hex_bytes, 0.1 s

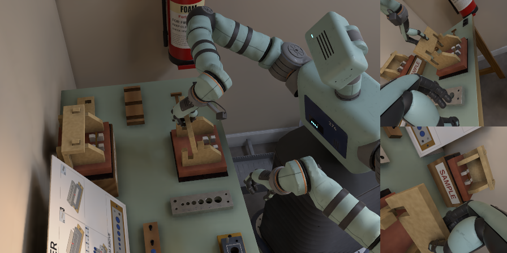R -4 930 891, 11 92 37, -97 18 -15, 10, tips 14 25 105, 21 47 106, 6 48 105. L 189 959 656, 0 100 0, 76 0 -65, 23, tips 12 -21 104, 20 -57 105, 6 -58 105. Base. Camera 1931, 1 73 68, 100 -1 0

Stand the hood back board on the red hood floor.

80181D81D8347F582CFFF800800800800800800800800800800800800800800800B6C800800800800800800800800800800800800
